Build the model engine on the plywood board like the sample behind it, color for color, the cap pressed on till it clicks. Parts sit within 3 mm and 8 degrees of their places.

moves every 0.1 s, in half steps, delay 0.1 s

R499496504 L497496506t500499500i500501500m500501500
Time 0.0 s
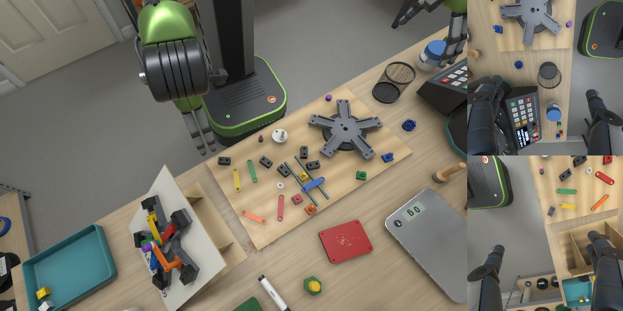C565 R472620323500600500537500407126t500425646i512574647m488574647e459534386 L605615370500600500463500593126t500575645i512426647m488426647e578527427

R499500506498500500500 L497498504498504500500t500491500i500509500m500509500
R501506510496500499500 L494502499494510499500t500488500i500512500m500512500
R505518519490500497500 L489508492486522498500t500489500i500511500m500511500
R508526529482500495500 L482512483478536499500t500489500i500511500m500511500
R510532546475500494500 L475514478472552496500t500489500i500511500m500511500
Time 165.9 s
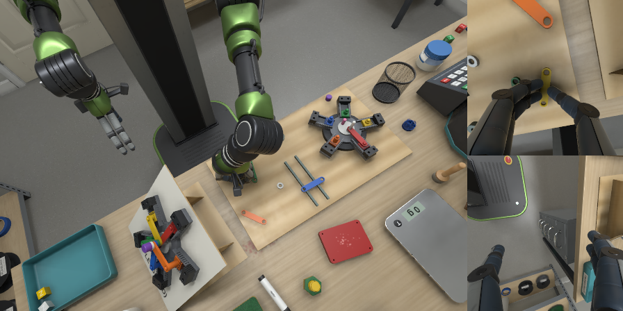C565 R411649336515596475547471417126t500425646i512574647m488574647e370575409 L491668305505600501401505489005t500511646i512489647m488489647e496591390

Lt500492497i500506498m500507498
Lt500492497m500507498
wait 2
L500490502
L502474502500498500500
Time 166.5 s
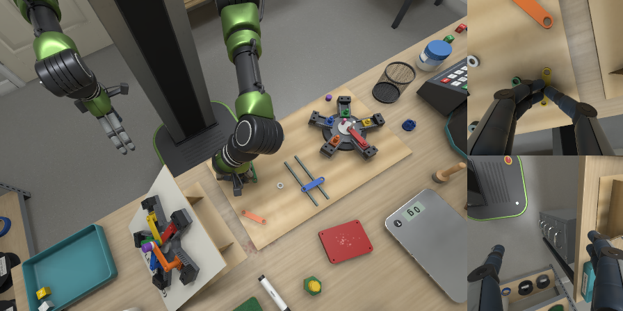C565 R411649336515596475547471417126t500425646i512574647m488574647e370575409 L491668305505600501401505489000t500507645i512491647m488491647e496591390

L509446505500494500500
L525424512498484500500
L559428525498466500500
L595444540498444502500
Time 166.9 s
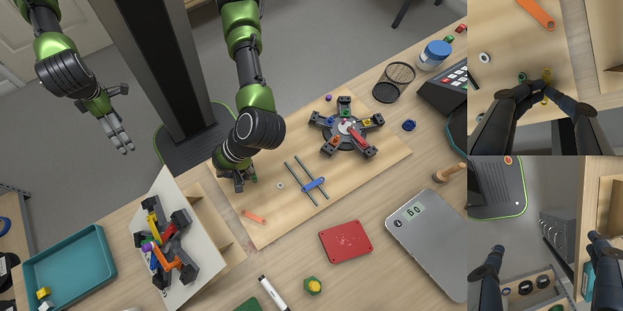C565 R411649335515596475547471417126t500425646i512574647m488574647e370575409 L492661306505600501401505486000t500508645i512491646m488492647e496591393

L622462550498428502500
L633472556498422502500
L635476558498420502500
L635478558498418502500
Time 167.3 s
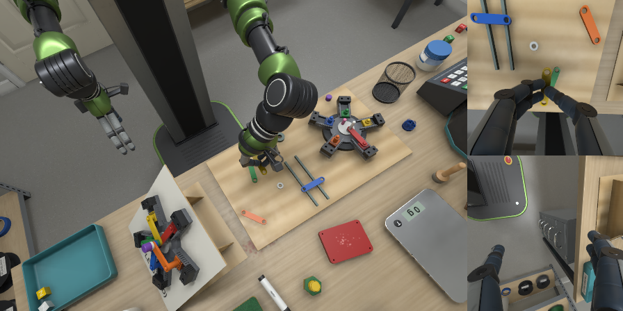C565 R411649336515596475547471417126t500425646i512574647m488574647e370575409 L509653313503600501412503452000t500508645i512491646m488492647e497593403

L635478556498418500500
L637476556500418500500
L637478556500418500500
L637478556500418500500
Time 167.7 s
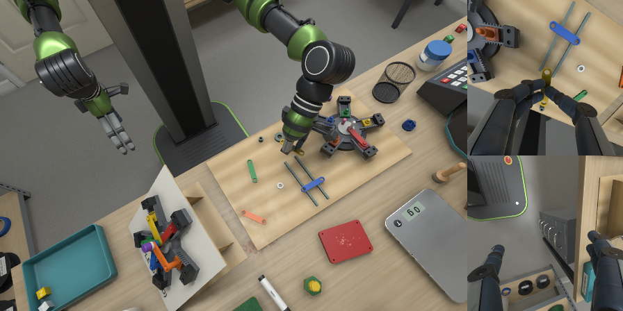C565 R411649336515596475547471417126t500425646i512574647m488574647e370575409 L532649322501600501443502418000t500508645i512491646m488492647e496594410

L637478556500418500500
L637476556500418500500
L638476554500418498500
L636478554502420498500
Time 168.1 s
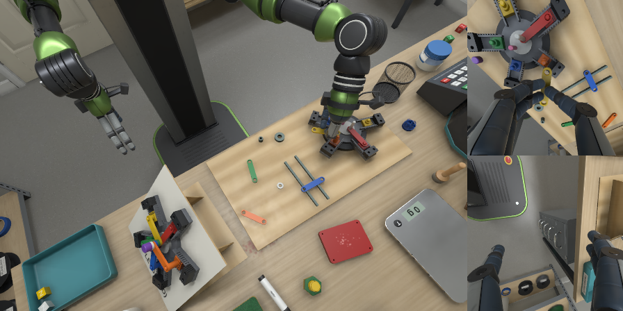C565 R411649336515596475547471417126t500425646i512574647m488574647e370575409 L554646331499600501486501401000t500508645i512491646m488492647e498594410

L622492550502428498500
L603506541502440498500
L569522528502460498500
L538528516502478498500
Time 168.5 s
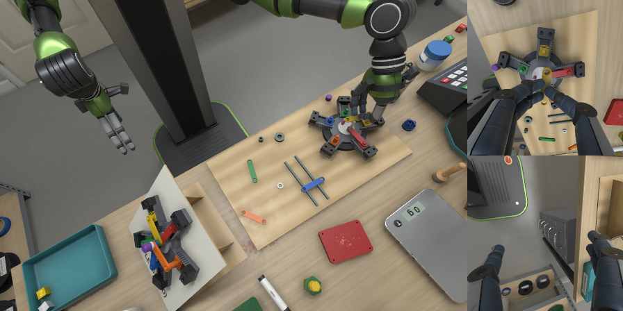C565 R412649336515596475547471417126t500425646i512574647m488574647e370575409 L575644339498600501528502404000t500508645i512491646m488492647e502593408

L513522506
L504512503500496498500
hold
hold
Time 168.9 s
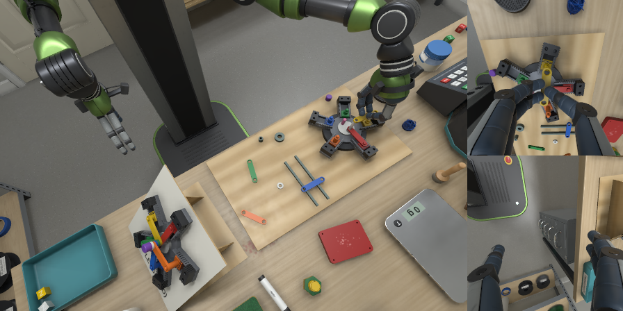C565 R412649336515596475547471417126t500425646i512574647m488574647e370575409 L580648341499600502537502407000t500508645i512491646m488492647e504593407

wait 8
L498500502
L496502501
L496504501
L496504501
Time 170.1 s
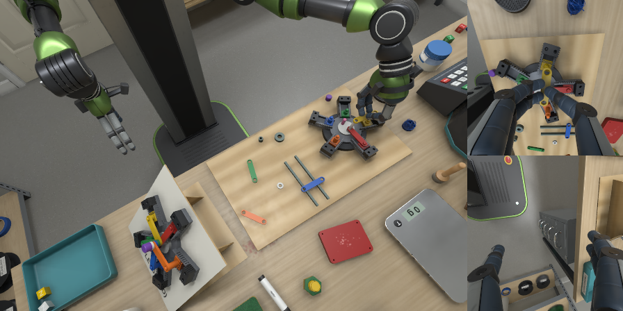C565 R412649336515596475547471417126t500425646i512574647m488574647e370575409 L580648341499600502538502407000t500508645i512491646m488492647e504593407

L498506502
L498510502
L498518502
L498526502
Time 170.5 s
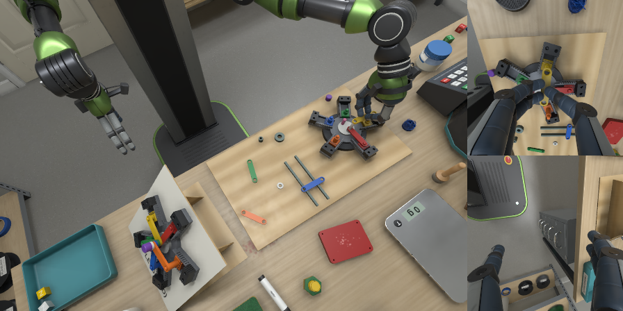C565 R412649336515596475547471417126t500425646i512574647m488574647e370575409 L579649341499600502538502407000t500508645i512491646m488492647e503593407

L498530502
L500532502
L500526502
L500518500
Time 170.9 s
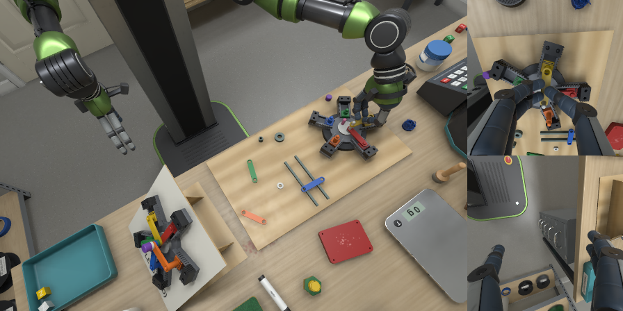C565 R412649336515596475547471417126t500425646i512574647m488574647e370575409 L579654342499600502538502407000t500508645i512491646m488492647e503593407

L498514500
L498512500
L498510502
hold
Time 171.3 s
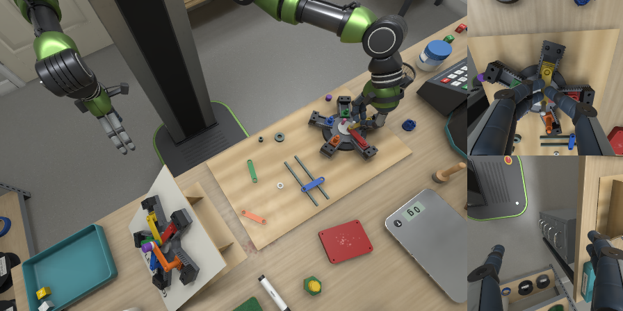C565 R412649336515596475547471417126t500425646i512574647m488574647e370575409 L579657342499600502538502407000t500508645i512491646m488492647e504593407

L500502502
hold
hold
hold
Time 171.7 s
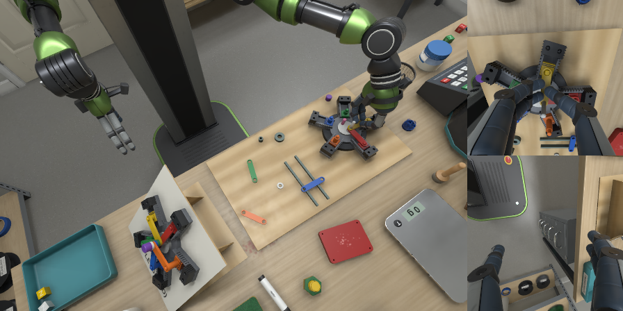C565 R411649336515596475547471417126t500425646i512574647m488574647e370575409 L579658342499600502538502407000t500508645i512491647m488492647e504593407

Li500504498
Lt500499499i500502499m500502499
Lt500503500i500498499m500498499
Lt500506501i500496500m500496500
Lt500506501
Lt500504501
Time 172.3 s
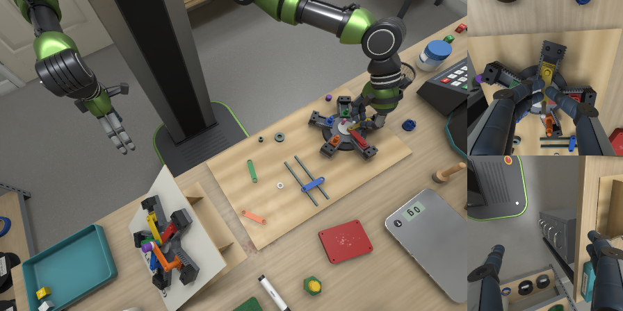C565 R412649336515596475547471417126t500425646i512574647m488574647e370575409 L579658342499600502538502407002t500510645i512490646m488491646e504593407

hold
hold
L498486500
L498468500t500504500i500496500m500496500
L496438499500502500500t500508500i500492500m500492500
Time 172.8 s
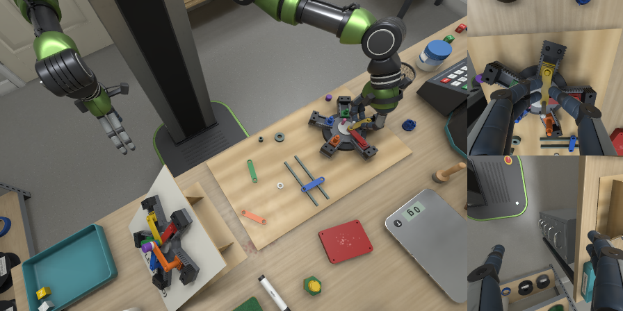C565 R412649336515596475547471417126t500425646i512574647m488574647e370575409 L579657342499600502538502407009t500514646i512488646m488488647e504593407

L486418496500508500500m500492500
L452426485500530500500
L413454471500554500500
L380488461500574500500
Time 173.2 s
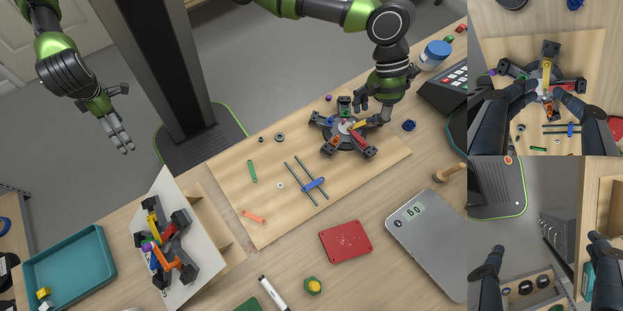C565 R412649336515596475547471417126t500425646i512574647m488574647e370575409 L577646341499600502533502406024t500521646i512481646m488481647e502593408

L365510456500584500500
L359520453500588500500
L357526453500590500500
L358526451500590500500
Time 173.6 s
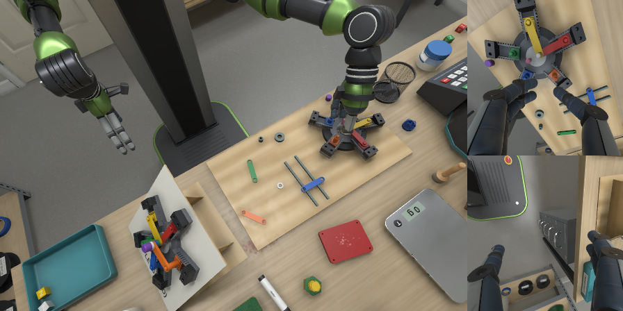C565 R411649336515596475547471417126t500425646i512574647m488574647e370575409 L557646334501600502489502401025t500522646i512480646m488480647e497594411

L356528451500590500500
L356526451500590500500
L355526453502590500500
L357526453502590500500
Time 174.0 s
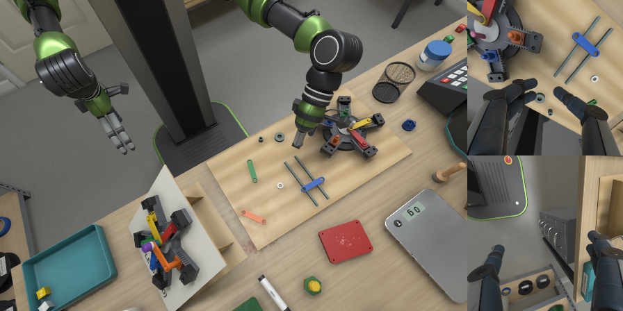C565 R411649336515596474547471417126t500425646i512574647m488574647e370575409 L533650326504600502442504419025t500522646i512480646m488480647e495594412

L359528453502588500500
L373534457502580502500
L390540464502568502500
L425542475502548502500
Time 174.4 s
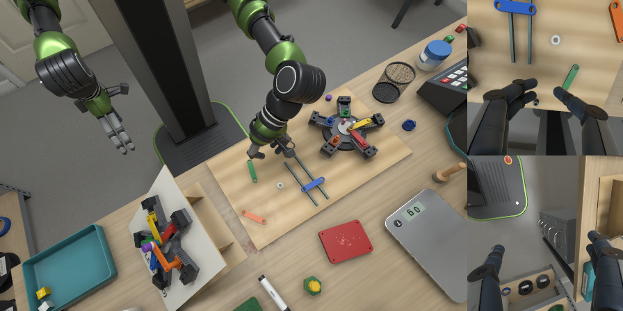C565 R411649336515596475547471417126t500425646i512574647m488574647e370575409 L511655318506600501410506456025t500522646i512480646m488480647e496593407

L458540486
L484526496
L496514499
hold
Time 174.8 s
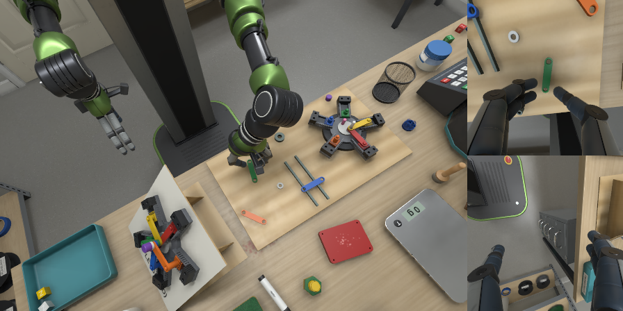C565 R411649335515596475547471417126t500425646i512574647m488574647e370575409 L501661315505600501403505476025t500522646i512480646m488480647e496593402

L500502502500500500500
L500500502
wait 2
L500512502
L502526502500502500500
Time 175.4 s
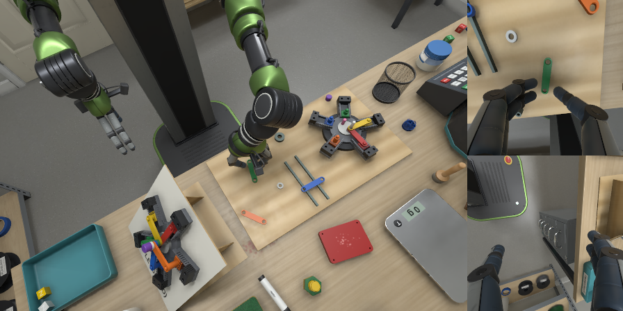C565 R411649336515596475547471417126t500425646i512574647m488574647e370575409 L501662315505600501403505476025t500522646i512480646m488480647e496593402

L502534500
L502530500
L500520500
hold
